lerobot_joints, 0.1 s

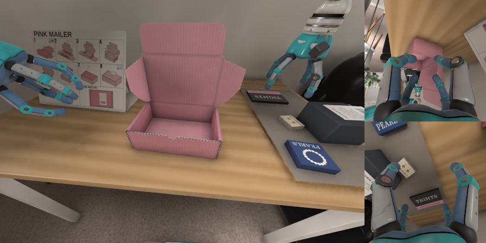R joints 69 56 -66 83 82 -83 23, 539 -308 885, 5 0 -100, 95 30 4, 122, tips 0 -68 123, 68 0 123, 0 67 123, -67 0 123. L joints 14 64 -15 124 86 -66 -74, 389 259 906, 25 -60 -76, 46 76 -45, 50, tips 0 32 123, 31 0 123, 0 -32 123, -32 0 123. Torso joints 433. Base. Head 2 40. Camera 162 3 1035, 77 3 -64, 4 -100 0
{"right_j1.pos": 68.6, "right_j2.pos": 55.9, "right_j3.pos": -66.3, "right_j4.pos": 83.1, "right_j5.pos": 82.4, "right_j6.pos": -83.2, "right_j7.pos": 23.0, "right_grip.pos": 96, "right_thumb_x.pos": 0.0, "right_thumb_y.pos": -67.8, "right_thumb_z.pos": 123.1, "right_index_x.pos": 67.6, "right_index_y.pos": 0.0, "right_index_z.pos": 123.1, "right_middle_x.pos": 0.0, "right_middle_y.pos": 67.3, "right_middle_z.pos": 123.0, "right_ring_x.pos": -67.5, "right_ring_y.pos": 0.0, "right_ring_z.pos": 123.0, "left_j1.pos": 13.7, "left_j2.pos": 64.3, "left_j3.pos": -14.6, "left_j4.pos": 124.3, "left_j5.pos": 86.0, "left_j6.pos": -65.7, "left_j7.pos": -73.5, "left_grip.pos": 40, "left_thumb_x.pos": 0.0, "left_thumb_y.pos": 31.9, "left_thumb_z.pos": 123.3, "left_index_x.pos": 31.5, "left_index_y.pos": 0.0, "left_index_z.pos": 123.2, "left_middle_x.pos": 0.0, "left_middle_y.pos": -31.7, "left_middle_z.pos": 123.2, "left_ring_x.pos": -31.8, "left_ring_y.pos": 0.0, "left_ring_z.pos": 123.2, "t1.pos": 432.8, "forward.pos": 0.0, "left.pos": 0.0, "turn_left.pos": 0.0, "pan.pos": 2.0, "tilt.pos": 39.8}

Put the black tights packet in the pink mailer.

{"right_j1.pos": 69.7, "right_j2.pos": 52.7, "right_j3.pos": -65.4, "right_j4.pos": 71.1, "right_j5.pos": 83.3, "right_j6.pos": -84.9, "right_j7.pos": 31.5, "right_grip.pos": 97, "right_thumb_x.pos": 0.0, "right_thumb_y.pos": -67.6, "right_thumb_z.pos": 123.6, "right_index_x.pos": 67.8, "right_index_y.pos": 0.0, "right_index_z.pos": 122.9, "right_middle_x.pos": 0.0, "right_middle_y.pos": 67.6, "right_middle_z.pos": 122.9, "right_ring_x.pos": -67.6, "right_ring_y.pos": 0.0, "right_ring_z.pos": 122.8, "left_j1.pos": 13.7, "left_j2.pos": 64.2, "left_j3.pos": -14.6, "left_j4.pos": 124.3, "left_j5.pos": 86.0, "left_j6.pos": -65.8, "left_j7.pos": -73.6, "left_grip.pos": 40, "left_thumb_x.pos": 0.0, "left_thumb_y.pos": 31.9, "left_thumb_z.pos": 123.3, "left_index_x.pos": 32.1, "left_index_y.pos": 0.0, "left_index_z.pos": 123.3, "left_middle_x.pos": 0.0, "left_middle_y.pos": -31.3, "left_middle_z.pos": 123.1, "left_ring_x.pos": -31.4, "left_ring_y.pos": 0.0, "left_ring_z.pos": 123.2, "t1.pos": 432.8, "forward.pos": -0.1, "left.pos": 0.0, "turn_left.pos": 0.0, "pan.pos": 2.0, "tilt.pos": 39.7}
